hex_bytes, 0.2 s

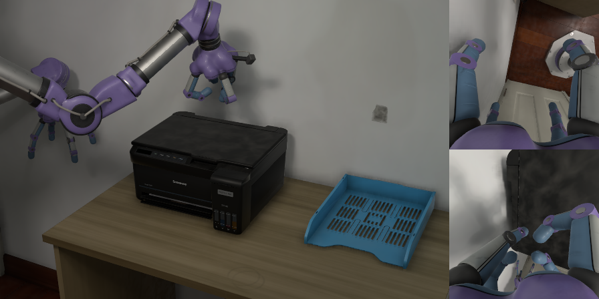R -13 637 1780, 16 93 33, -91 27 -33, 15, tips 0 0 179, 35 0 132, 0 34 132, -34 0 132. L -565 931 2106, 0 100 0, 54 0 -84, 195, tips 0 110 179, 110 0 179, 0 -110 179, -110 0 179. Camera 919, 0 41 91, 100 1 0

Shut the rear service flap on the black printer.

done
